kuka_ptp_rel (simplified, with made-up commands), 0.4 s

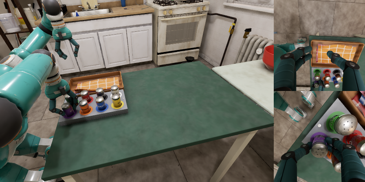R joints 149 54 -83 121 115 -84 53, 382 -28 56, -1 0 -100, 71 70 -1, 30, tips 0 -25 145, 12 22 147, -12 22 146. L joints 145 98 -65 120 -54 113 64, 383 282 179, 0 0 -100, 100 1 0, 40, tips 0 29 145, 12 -28 147, -12 -28 146. Torso joints 223. Base. Camera 621 -524 480, 12 78 -61, 98 -20 -6

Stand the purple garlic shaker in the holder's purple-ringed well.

R: GRIP(36.7)
R: SET_thumb({thumb_x 0.0, thumb_y -17.4, thumb_z 4.6})
R: SET_index({index_x 0.0, index_y 15.7, index_z 3.1})
R: SET_middle({middle_x 0.0, middle_y 12.1, middle_z 2.4})
L: GRIP(40.1)
